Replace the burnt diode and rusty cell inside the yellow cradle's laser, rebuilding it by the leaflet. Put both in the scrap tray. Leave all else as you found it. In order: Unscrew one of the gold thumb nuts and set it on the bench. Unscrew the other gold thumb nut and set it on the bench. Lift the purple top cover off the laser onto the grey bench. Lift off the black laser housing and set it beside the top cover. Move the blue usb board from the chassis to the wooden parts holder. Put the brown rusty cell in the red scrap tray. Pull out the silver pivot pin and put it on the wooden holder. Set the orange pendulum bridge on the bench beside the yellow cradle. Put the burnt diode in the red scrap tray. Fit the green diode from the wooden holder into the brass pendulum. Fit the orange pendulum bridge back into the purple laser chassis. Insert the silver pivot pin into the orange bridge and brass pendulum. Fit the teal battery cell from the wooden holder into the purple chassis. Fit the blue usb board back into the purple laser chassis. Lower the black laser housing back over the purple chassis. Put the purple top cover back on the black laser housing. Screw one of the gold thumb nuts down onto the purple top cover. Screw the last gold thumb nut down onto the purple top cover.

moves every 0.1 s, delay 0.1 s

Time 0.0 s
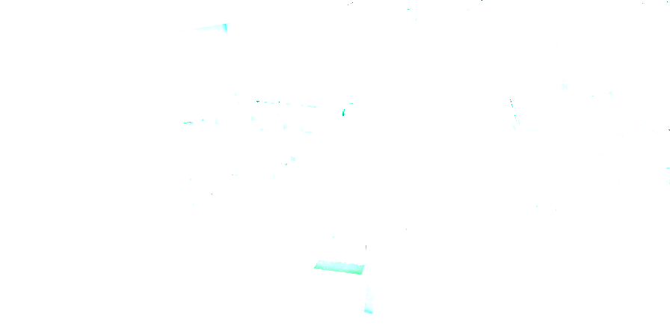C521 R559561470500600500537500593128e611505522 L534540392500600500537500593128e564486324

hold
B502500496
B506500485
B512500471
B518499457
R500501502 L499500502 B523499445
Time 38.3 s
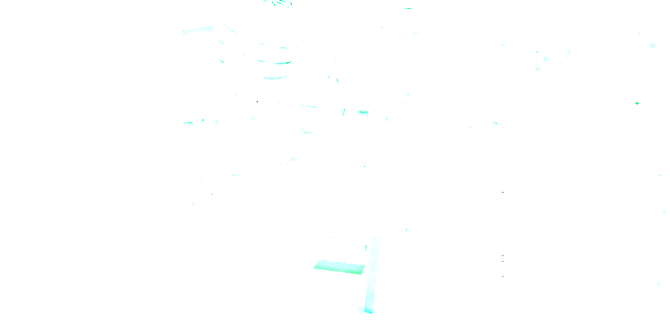C521 R576561526500600500578500563128e648505545 L509565448499600500408499461028e499516376

L504506502500513500500
L501508501
L500508500
L500506500
L500503500
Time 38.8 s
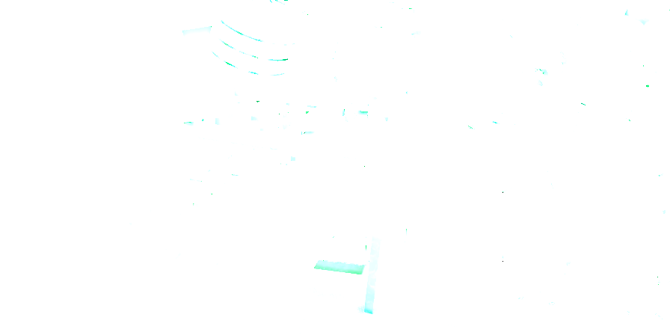C521 R576561526500600500578500562128e648505545 L512569449500600500401500484028e499516377

hold
hold
L500502499
L500505499
L500509499
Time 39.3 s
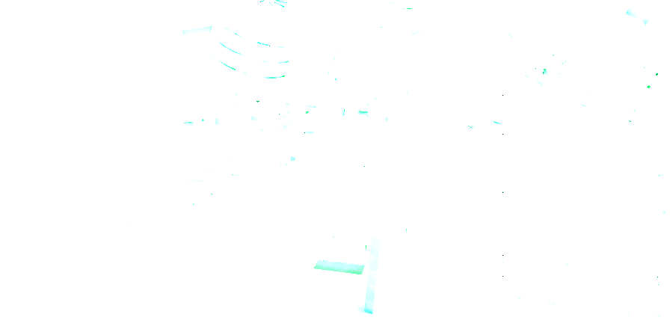C521 R576561526500600500578500562128e648505545 L512570449500600500401500484028e499517376

L500510500
L500508500
L500505500501500500484
hold
hold
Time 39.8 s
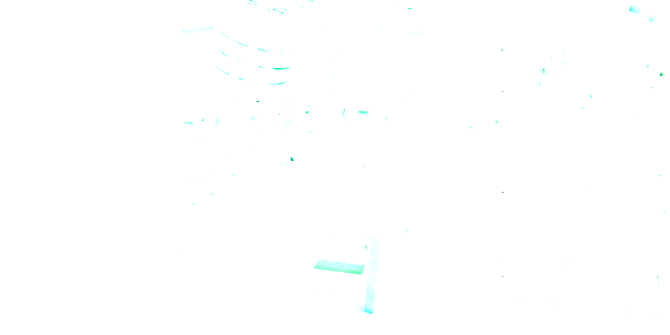C521 R576561526500600500578500562128e648505545 L512574449500600500401500484028e499518375

hold
hold
L500500500
L500500500500496499500
L500500500500475499500
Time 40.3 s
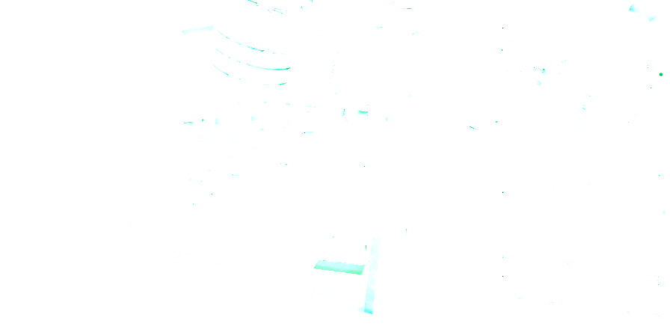C521 R576561526500600500578500562128e648505545 L512574449500600501401500483020e499519375

L500500500500453500500e501496500
L500500500499444500500
L500500500499442499500
L499500500500441500500
L499500500500441500500e501497499
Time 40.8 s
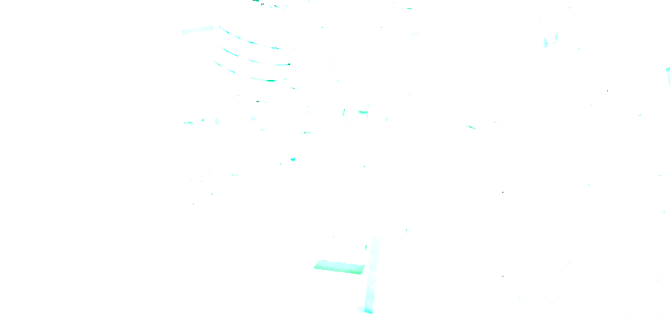C521 R576561526500600500578500562128e648505545 L512574449501600500454500411020e499518375

L499500499500442500500
L499500499500442500500
L499500499499441500500e501496500
L499500499499441500500
L499500499499442500500
